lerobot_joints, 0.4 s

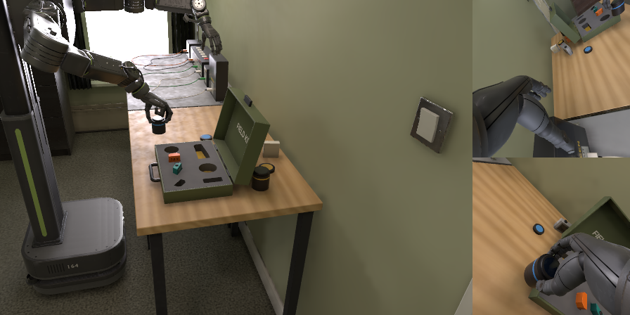R joints 86 86 -118 130 29 -47 71, 407 -322 921, 0 0 -100, 100 1 0, 42, tips 13 13 104, 20 68 105, 6 68 105, -8 35 48, -18 34 43. L joints 91 19 -99 35 129 -64 -59, 685 133 1050, 0 0 -100, -39 92 0, 81, tips 13 10 103, 18 -89 104, 3 -90 105, -11 -90 102, -24 -88 86. Torso joints 783. Base. Camera 324 -1604 1485, 25 84 -49, 96 -26 4
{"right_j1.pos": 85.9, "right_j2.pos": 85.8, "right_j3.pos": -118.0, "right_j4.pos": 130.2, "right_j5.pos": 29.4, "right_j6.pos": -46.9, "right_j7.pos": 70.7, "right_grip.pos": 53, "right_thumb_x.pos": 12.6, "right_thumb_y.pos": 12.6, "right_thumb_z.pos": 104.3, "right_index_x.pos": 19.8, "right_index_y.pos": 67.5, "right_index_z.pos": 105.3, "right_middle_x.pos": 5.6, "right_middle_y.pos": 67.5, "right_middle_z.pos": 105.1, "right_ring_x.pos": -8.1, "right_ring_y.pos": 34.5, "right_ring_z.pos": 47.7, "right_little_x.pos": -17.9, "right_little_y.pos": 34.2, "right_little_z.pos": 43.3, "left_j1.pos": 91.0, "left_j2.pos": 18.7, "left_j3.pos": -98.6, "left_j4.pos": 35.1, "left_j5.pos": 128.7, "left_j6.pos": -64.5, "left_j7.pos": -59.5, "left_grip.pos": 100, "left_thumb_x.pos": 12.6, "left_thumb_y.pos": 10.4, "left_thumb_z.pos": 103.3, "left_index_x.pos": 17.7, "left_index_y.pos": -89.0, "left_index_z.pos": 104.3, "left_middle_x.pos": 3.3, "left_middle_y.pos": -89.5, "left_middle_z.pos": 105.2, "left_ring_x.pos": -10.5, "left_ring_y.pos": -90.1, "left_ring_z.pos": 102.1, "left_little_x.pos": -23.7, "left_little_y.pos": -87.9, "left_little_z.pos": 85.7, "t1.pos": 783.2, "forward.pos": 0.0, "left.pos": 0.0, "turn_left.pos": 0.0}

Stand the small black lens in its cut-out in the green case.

{"right_j1.pos": 85.8, "right_j2.pos": 88.9, "right_j3.pos": -115.7, "right_j4.pos": 114.7, "right_j5.pos": 44.4, "right_j6.pos": -33.7, "right_j7.pos": 50.9, "right_grip.pos": 34, "right_thumb_x.pos": 13.7, "right_thumb_y.pos": 31.5, "right_thumb_z.pos": 100.4, "right_index_x.pos": 18.7, "right_index_y.pos": 57.2, "right_index_z.pos": 104.1, "right_middle_x.pos": 5.5, "right_middle_y.pos": 58.2, "right_middle_z.pos": 103.1, "right_ring_x.pos": -8.1, "right_ring_y.pos": 34.6, "right_ring_z.pos": 47.4, "right_little_x.pos": -17.7, "right_little_y.pos": 34.2, "right_little_z.pos": 43.3, "left_j1.pos": 91.0, "left_j2.pos": 18.7, "left_j3.pos": -98.6, "left_j4.pos": 35.2, "left_j5.pos": 128.6, "left_j6.pos": -64.5, "left_j7.pos": -59.5, "left_grip.pos": 100, "left_thumb_x.pos": 12.6, "left_thumb_y.pos": 10.4, "left_thumb_z.pos": 103.3, "left_index_x.pos": 17.7, "left_index_y.pos": -89.0, "left_index_z.pos": 104.3, "left_middle_x.pos": 3.3, "left_middle_y.pos": -89.5, "left_middle_z.pos": 105.2, "left_ring_x.pos": -10.5, "left_ring_y.pos": -90.1, "left_ring_z.pos": 102.1, "left_little_x.pos": -23.7, "left_little_y.pos": -87.9, "left_little_z.pos": 85.7, "t1.pos": 783.3, "forward.pos": 0.0, "left.pos": -0.1, "turn_left.pos": 0.0}
